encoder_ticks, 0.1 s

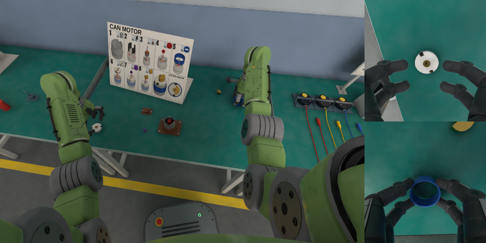R joints 19 22 46 33 136 125 136, 593 -369 23, 0 0 -100, 95 -31 0, 32, tips 19 -24 146, 18 24 146, -18 24 146, -18 -24 146. L joints 15 0 64 43 128 137 -91, 537 321 41, 0 0 -100, 91 -41 0, 47, tips 19 32 131, 18 -32 130, -18 -32 130, -18 31 131. Torso joints 637. Base. Camera 102 -10 689, 52 -8 -85, -15 -99 0
2259,2294,2568,2427,3597,3470,3593,32,19,-24,146,18,24,146,-18,24,146,-18,-24,146,2222,2052,2781,2534,3509,3606,1013,47,19,32,131,18,-32,130,-18,-32,130,-18,31,131,637,0,0,2048

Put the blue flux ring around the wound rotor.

2256,2283,2607,2425,3571,3511,3571,17,18,-16,144,18,11,142,-18,11,143,-18,-12,143,2222,2051,2782,2534,3509,3606,1013,47,18,32,131,18,-32,130,-18,-32,130,-18,32,131,637,0,0,2048
